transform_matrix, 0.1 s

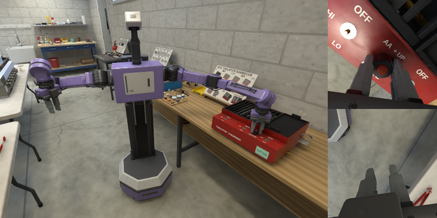R 335 -460 315, 0 0 -100, 82 -58 0, 24. L 549 614 137, 0 0 -100, 58 82 0, 31. Base. Camera 1214 -99 710, -86 21 -46, 24 97 -1
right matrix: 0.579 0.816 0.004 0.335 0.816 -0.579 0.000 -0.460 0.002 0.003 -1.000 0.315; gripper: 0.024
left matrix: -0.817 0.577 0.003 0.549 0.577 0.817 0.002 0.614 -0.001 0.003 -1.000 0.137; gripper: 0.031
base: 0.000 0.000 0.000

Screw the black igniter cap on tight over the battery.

right matrix: 0.579 0.816 0.003 0.335 0.816 -0.579 0.001 -0.459 0.002 0.002 -1.000 0.315
left matrix: -0.758 0.653 0.003 0.549 0.653 0.758 0.002 0.615 -0.001 0.003 -1.000 0.138; gripper: 0.019
